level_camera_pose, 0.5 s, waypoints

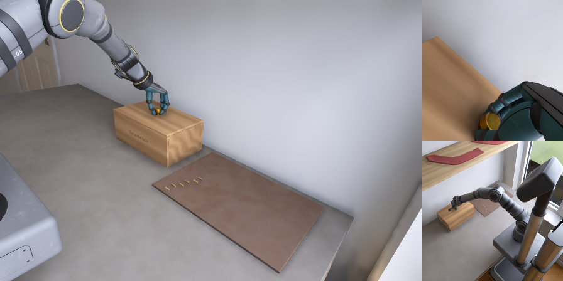R -155 344 848, 3 100 0, 76 -2 64, 12, tips 13 26 104, 18 53 106, 4 48 105. Base. Camera 472, 4 46 89, 100 -9 0
R461586462503600500576498564012t500500500i500500500m500500500 B500500500

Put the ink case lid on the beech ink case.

R461586462503600500576498564018t500497500i500503500m500503500
